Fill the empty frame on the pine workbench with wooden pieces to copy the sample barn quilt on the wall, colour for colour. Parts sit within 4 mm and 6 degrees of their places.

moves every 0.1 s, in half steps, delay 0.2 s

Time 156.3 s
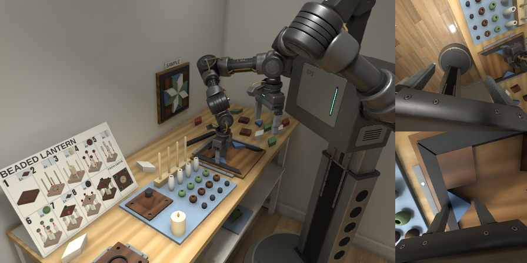C528 R534689536500600500554500584055e518594588 L564614479500600500470500595110e566524420

R499462547500490500500
R500470579500482500500
R501484608499476499500e560472613
R501494622499472499500
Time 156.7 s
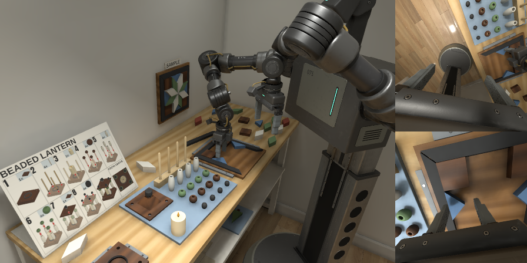C528 R534682545500600500548500588055e522588599 L564614478500600500469500595110e566524420

R502500626500472500500
R502500623501472501500
R501500622501472501500
R501498622500472500500
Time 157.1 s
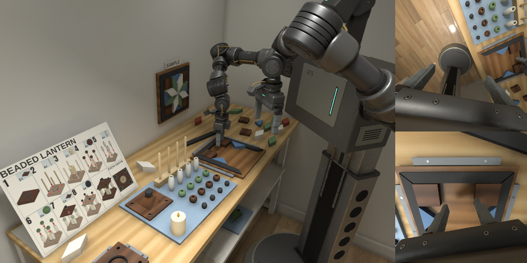C528 R534682570500600500530500596055e540584624 L564614479500600500470500595110e566524420

R501498625500472500500
R500500627500470500500
R499500626500470500500
R501500625500470500500
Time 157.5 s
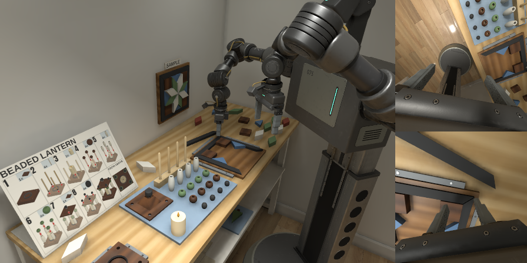C528 R534682596500600499510501600055e563581640 L565614479500600500470500595110e566524420

R501500622501472501500
R499500623501472501500
R501500625501470501500e555498515
R501500625500470500500e544500509
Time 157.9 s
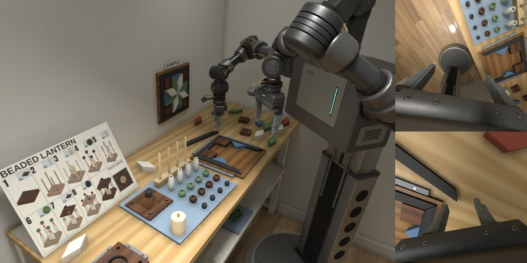C528 R535682622500600499490501599055e579579646 L565614479500600500469500595110e566524420

R501500625500472500500e529502505
R499498623501472501500
R499500623503470500500
R501500622503470500500
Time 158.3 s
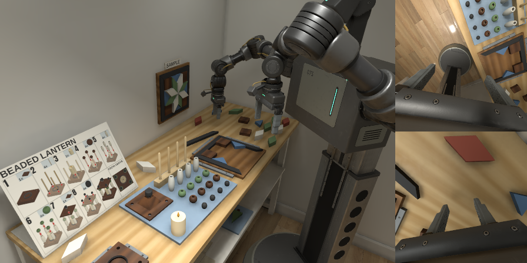C528 R535682648500600499469501595055e586579648 L565614479500600500469500595110e566524420

R499500617501472501500
R500498609501476501500
R500498592503478500500
R499500569503482500500
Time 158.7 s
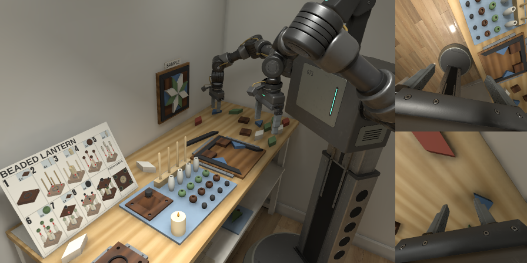C528 R535682672500600499452501587055e581579647 L565614479500600500470500595110e566524420

R499500547501488499500
R500500527500494500500
R500500511
hold
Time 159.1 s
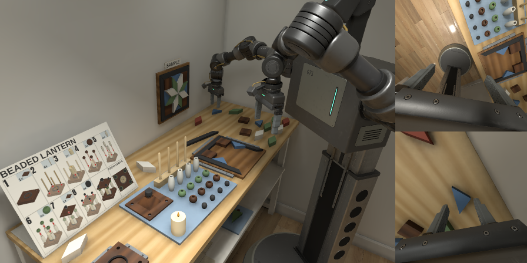C528 R535682683500600499444501583055e574581645 L564614479500600500470500595110e566524420

hold
hold
R500516500
R501532499
R501538499
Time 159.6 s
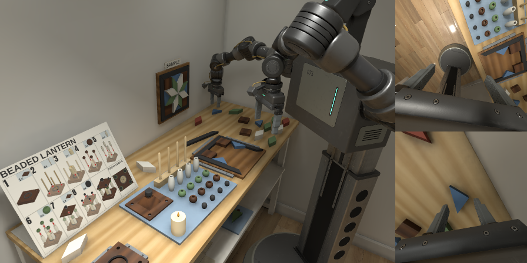C528 R535682683500600500443500583055e574581645 L565614479500600500470500595110e566524420

R500534500
R501524501
R501514499
hold
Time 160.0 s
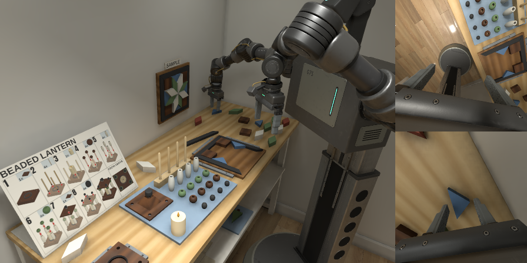C528 R535689683500600500443501582055e570584643 L564614479500600500470500595110e566524420

hold
R500500500
hold
hold
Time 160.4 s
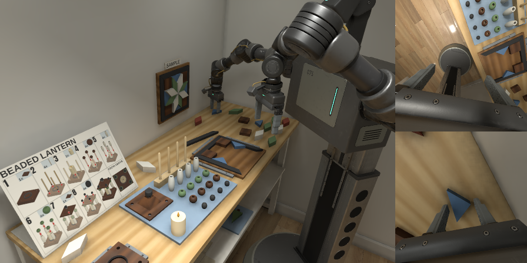C528 R535691683500600500444500583055e570584643 L564614479500600500470500595110e566524420

R500498500500500500460
R500498500500500500460
R500498500500500500460
R501500499500500500490
R499488499500500500490
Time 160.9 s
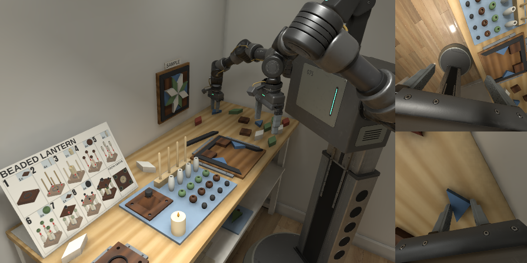C528 R535690684500600500444500583040e570584643 L565614479500600500470500595110e566524420

R499468499500500500490
R499452482500512500500
R501444450500532500500
R498454418500554500500
